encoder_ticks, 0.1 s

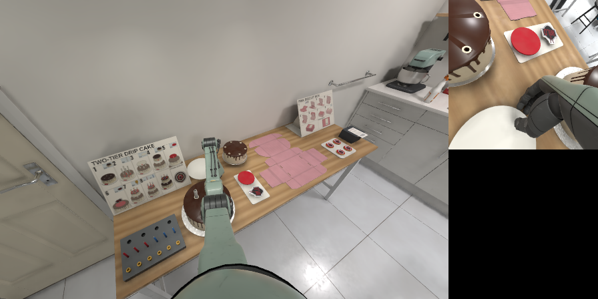R joints -20 45 53 -2 -100 134, 724 241 808, 23 51 -83, -35 -75 -56, 18, tips 19 37 149, 31 74 150, 8 75 150, -13 48 80. Torso joints 604. Base. Head 13 42. Camera 111 18 1591, 72 17 -67, 22 -97 0
1819,2559,2652,2024,906,3578,18,19,37,149,31,74,150,8,75,150,-13,48,80,604,0,0,2048,2194,2526

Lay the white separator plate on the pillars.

1808,2587,2599,2024,931,3591,18,20,38,149,31,74,150,8,75,150,-13,48,80,604,0,0,2048,2194,2527
